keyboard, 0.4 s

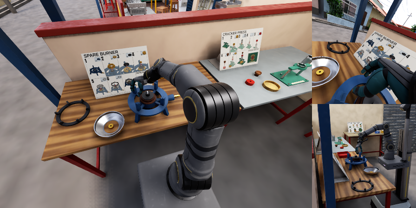R -110 457 464, -29 93 -24, -70 -3 72, 40, tips 13 13 104, 18 65 105, 3 66 106. Base. Camera 1456, 0 77 64, 100 0 0

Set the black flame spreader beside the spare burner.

> d39 f9 w29 i9 q7 l9 x1
